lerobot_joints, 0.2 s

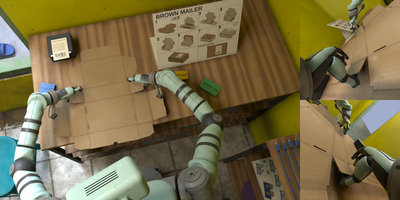R joints 50 42 -48 71 120 -47 -47, 581 -119 23, 14 31 -94, 39 85 34, 32, tips 13 9 91, 13 70 92, 5 36 62. L joints 40 36 -25 71 110 -65 -43, 577 171 23, 15 -31 -94, -41 85 -34, 31, tips 13 -9 91, 13 -69 92, 5 -37 62. Torso joints 261. Base. Camera 76 -74 1296, 31 -7 -95, -19 -98 2
{"right_j1.pos": 50.3, "right_j2.pos": 41.5, "right_j3.pos": -48.2, "right_j4.pos": 70.8, "right_j5.pos": 119.5, "right_j6.pos": -46.7, "right_j7.pos": -47.3, "right_grip.pos": 39, "right_thumb_x.pos": 12.8, "right_thumb_y.pos": 9.0, "right_thumb_z.pos": 90.9, "right_index_x.pos": 12.6, "right_index_y.pos": 69.9, "right_index_z.pos": 91.6, "right_middle_x.pos": 5.3, "right_middle_y.pos": 36.5, "right_middle_z.pos": 62.2, "left_j1.pos": 40.1, "left_j2.pos": 36.4, "left_j3.pos": -24.7, "left_j4.pos": 70.8, "left_j5.pos": 110.0, "left_j6.pos": -65.0, "left_j7.pos": -43.3, "left_grip.pos": 39, "left_thumb_x.pos": 12.7, "left_thumb_y.pos": -9.0, "left_thumb_z.pos": 91.4, "left_index_x.pos": 13.2, "left_index_y.pos": -69.2, "left_index_z.pos": 91.8, "left_middle_x.pos": 5.1, "left_middle_y.pos": -36.6, "left_middle_z.pos": 62.4, "t1.pos": 260.8, "forward.pos": 0.0, "left.pos": 0.0, "turn_left.pos": 0.0}

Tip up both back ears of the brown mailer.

{"right_j1.pos": 52.2, "right_j2.pos": 42.6, "right_j3.pos": -49.5, "right_j4.pos": 73.5, "right_j5.pos": 117.8, "right_j6.pos": -46.1, "right_j7.pos": -42.6, "right_grip.pos": 39, "right_thumb_x.pos": 12.6, "right_thumb_y.pos": 8.9, "right_thumb_z.pos": 90.9, "right_index_x.pos": 12.4, "right_index_y.pos": 70.0, "right_index_z.pos": 91.9, "right_middle_x.pos": 5.4, "right_middle_y.pos": 36.6, "right_middle_z.pos": 62.5, "left_j1.pos": 41.1, "left_j2.pos": 37.4, "left_j3.pos": -25.5, "left_j4.pos": 73.9, "left_j5.pos": 108.9, "left_j6.pos": -64.7, "left_j7.pos": -39.0, "left_grip.pos": 39, "left_thumb_x.pos": 13.2, "left_thumb_y.pos": -8.9, "left_thumb_z.pos": 91.5, "left_index_x.pos": 13.2, "left_index_y.pos": -69.3, "left_index_z.pos": 91.8, "left_middle_x.pos": 5.1, "left_middle_y.pos": -36.7, "left_middle_z.pos": 62.4, "t1.pos": 260.9, "forward.pos": -0.1, "left.pos": 0.0, "turn_left.pos": 0.0}
